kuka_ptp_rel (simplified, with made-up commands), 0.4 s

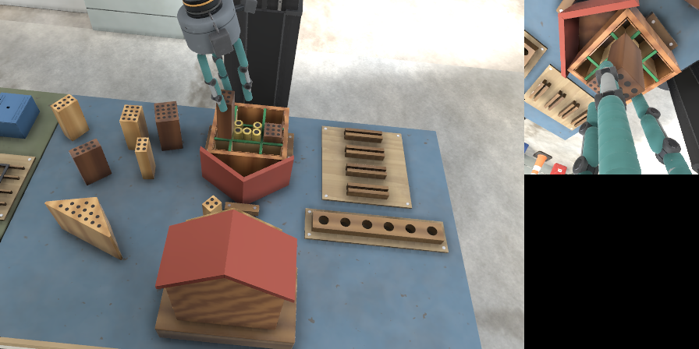R joints 42 -43 30 108 8 49 -25, 542 -29 1046, 3 25 -97, -5 -97 -25, 49. Torso joints 873. Base. Camera 1177 45 1666, -58 0 -81, -8 100 6

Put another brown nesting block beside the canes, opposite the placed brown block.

PTP_REL {A1 2.24, A2 -1.80, A3 -2.42, A4 4.87, A5 1.53, A6 -2.07, A7 -3.26}
GRIP(39.5)
